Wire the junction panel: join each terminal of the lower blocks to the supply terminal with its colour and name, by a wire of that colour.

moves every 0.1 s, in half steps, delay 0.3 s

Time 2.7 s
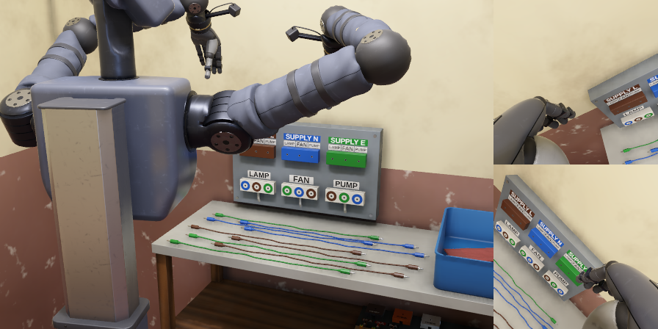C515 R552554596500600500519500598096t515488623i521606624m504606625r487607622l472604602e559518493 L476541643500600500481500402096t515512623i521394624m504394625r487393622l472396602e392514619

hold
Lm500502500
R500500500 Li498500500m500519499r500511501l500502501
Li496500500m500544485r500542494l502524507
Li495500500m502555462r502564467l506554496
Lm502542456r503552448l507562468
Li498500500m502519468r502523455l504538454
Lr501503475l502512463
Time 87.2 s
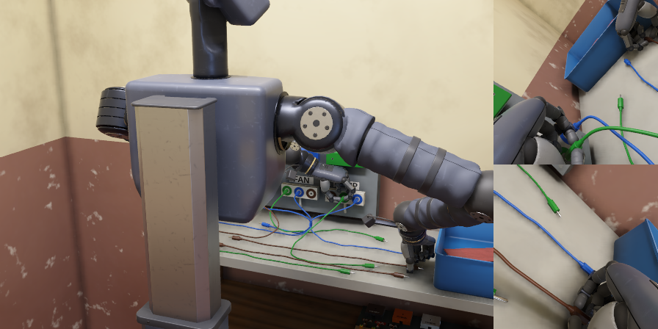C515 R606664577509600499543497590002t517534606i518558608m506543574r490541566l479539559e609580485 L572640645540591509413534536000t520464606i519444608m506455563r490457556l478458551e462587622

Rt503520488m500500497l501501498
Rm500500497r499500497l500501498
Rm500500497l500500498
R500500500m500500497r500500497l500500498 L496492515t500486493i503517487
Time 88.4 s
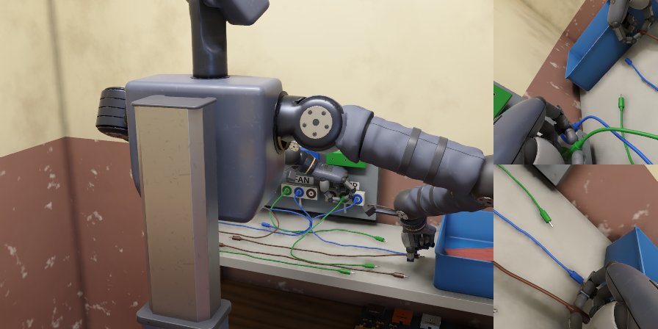C515 R606655578509600499543497590000t518537605i519557607m506543564r490541557l478541552e612571487 L572640645540591510413534536004t519467606i518441608m506455563r490457556l478458551e461587622

R500498500 L500500498m500502508r500503505l500501504
Lt499500500m500500506r500502506l500501503
Lm500499505r500500504l501502503
Lr500499504
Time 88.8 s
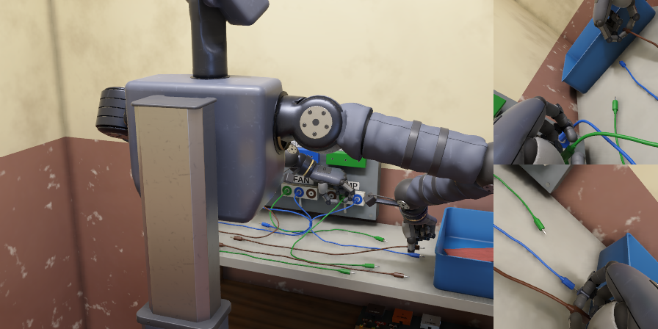C515 R606651579509600499543497590000t518537605i519557607m506545563r490542556l478542551e613567488 L570641642541591511414534537006t519468606i519438608m506456566r490458558l478459552e458588623

Lr500500502
Lr500500502l500500501
Lr500501501
Ll500499501
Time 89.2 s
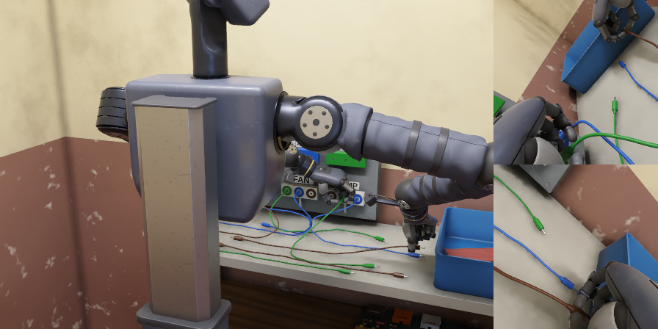C515 R606650579509600499543497590000t518537605i519557607m506545562r489542556l478542551e613567488 L571641642541591511414534537006t518468606i518438608m506456574r490459564l479462558e458588623

Lt500495500i500505500l500499501
Ll500499501
Li500505500
Li501505500
Rt502519488i505479484r500501500 Li501505500
Lt500499500i501506499
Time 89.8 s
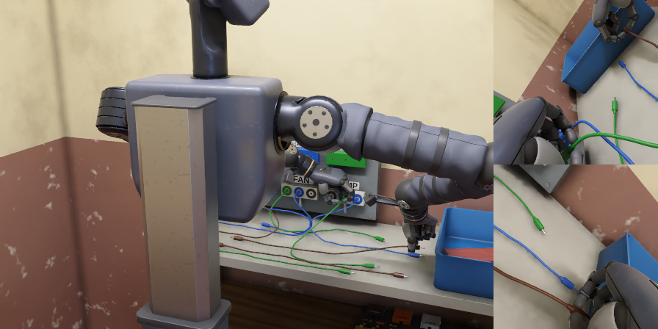C515 R606650579509600499543497590000t518537605i519557607m506545562r489542556l478542551e613567488 L571641642541591511414534537000t518464606i518442608m506456574r490460566l479461559e458588623

Lt500500499i500503498
Lt501490494i502511493m500500498r500499498l500500498
Lt502482488i504517487m500500497r500500497
Lt503479486i505520485m500500497l501500497
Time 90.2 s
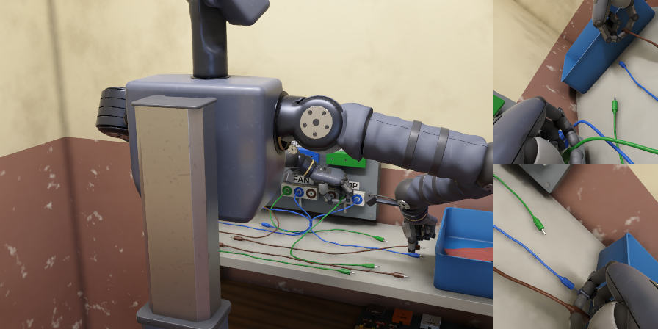C515 R606650579509600499543497590000t518537605i519557607m506545562r490543556l478542551e613567488 L571641642541591511414534537000t518464607i519446609m506456574r490460566l479461559e458588623

L500498500m500500497r500500497
Lt502479487m500500497r500500497l501499498
Lm500500497l500500498
Lm500500497r500500497l500500498
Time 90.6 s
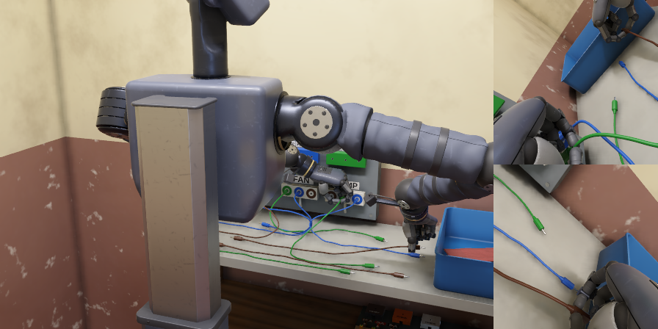C515 R607650579509600499543497590000t517537605i519557607m506545562r490543556l478542551e613567488 L571641642540591511414534537000t518462605i519448607m506456571r490460563l479461557e458588623

L499498504m500500497l500500498
L499498510m500500497r500499497l500499498
L502498518t503478485i505520484m500500497l500499498
L501496524i505521484l500499498
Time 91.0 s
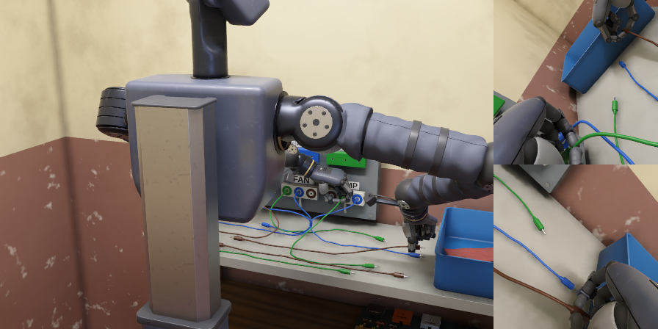C515 R606650579509600499543497590000t517537605i519557607m506545562r490543556l478542551e613567488 L571641642541591511414534537000t518462605i519448607m507456567r491460560l479460554e458588623

L502496532m500499498r499499499
L503494538r499499499l500499499
L501494540
L501494542
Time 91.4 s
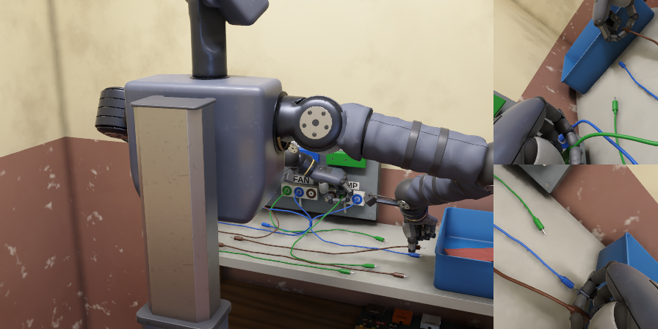C515 R606650578509600499543497590000t517537605i519557607m506545562r490543556l478542551e613567488 L571641642540591510414534538000t519462605i519448607m507456564r491459557l479459552e460588622

R501504508 L501494538r500499499
L500496528
L501496520
L501496520
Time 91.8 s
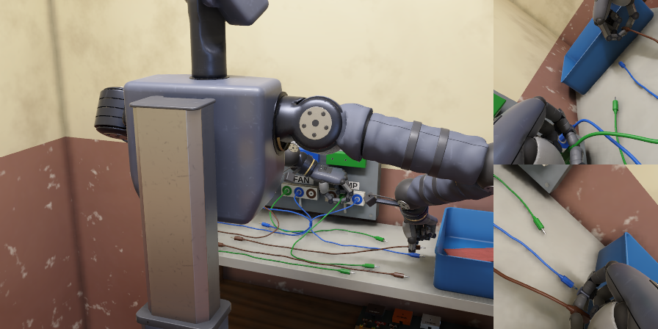C515 R606650577509600499543497590000t517537605i519557607m506545562r490543556l478542551e613567487 L571641643541591510414534539000t520462605i519448607m507455563r490458557l478458551e461589622

L503496520e506488503
Rt503519489i505479482
R502502502 L501496522
hold
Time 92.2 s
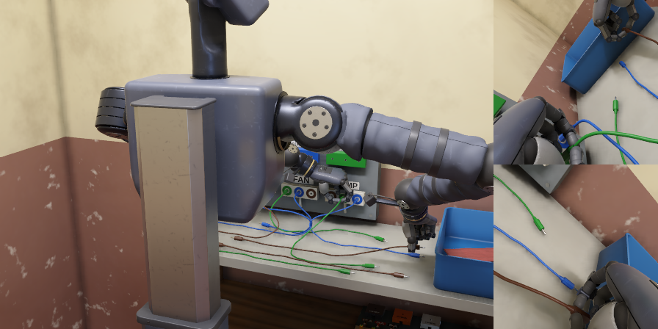C515 R606650578509600499543497590000t517537605i519557607m506545562r490543556l478542551e613567488 L571641642541591511414534538000t519462605i519448607m507455563r490458556l478458551e460589622

hold
hold
hold
L501498510t501479487i504519486
L500498502t500487493i502510493m500501504r500500503l501501502
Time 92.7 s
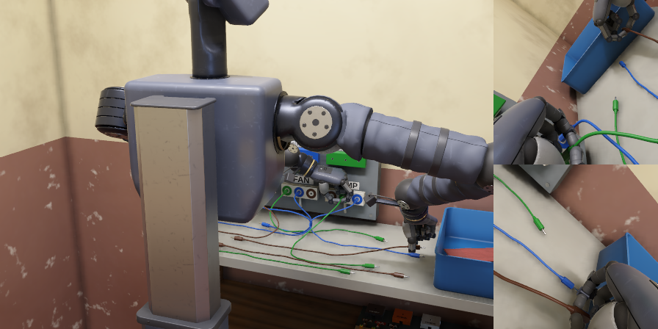C515 R606650578509600499543497590000t517537605i519557607m506545562r490543556l478542551e613567488 L571641642541591511414534538000t519462605i519448607m507455563r490458556l478458551e460588623

L500498500t499500500i500497499m500502508r500501504l501502505
Lt498506502i498490501m500501507r500502508
L498498500t498508503i498490501m500500506r500501504
L496496499t498507502i498491501m499499505l500500502
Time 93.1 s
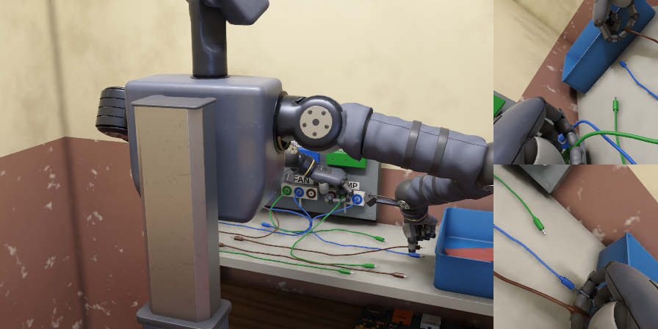C515 R606650579509600499543497590000t517537605i519557607m506545562r490543556l478542551e613567488 L571641642541591511414534538000t519462605i519448607m507456565r490458558l479459552e459588623

Lt500503500i500497500m500500502r500500502l500500502
Lt500500499m500500502
Li500501500r500500502l500500502
Rt504519490 Li500501500r500500502
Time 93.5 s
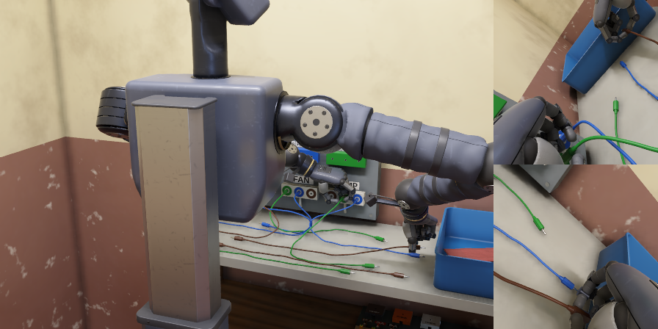C515 R607651579509600499543497590000t517537605i519557607m506545562r490543556l478542551e613567488 L571640642541591511414534537008t517469608i518437608m506456573r490459563l479460556e458588624

Lt500499500
Ll500501501
hold
hold
hold
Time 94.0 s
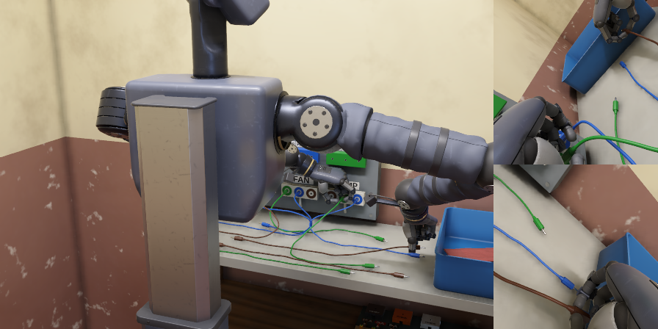C515 R607651579509600499543497590000t517537605i519556607m506545562r490543556l478542551e613567488 L570640642541591511414534537007t517469607i518437608m507457574r490460566l478460559e458587624

Lt500496500i500505500
hold
Li500505500
Lt500498500i501505500
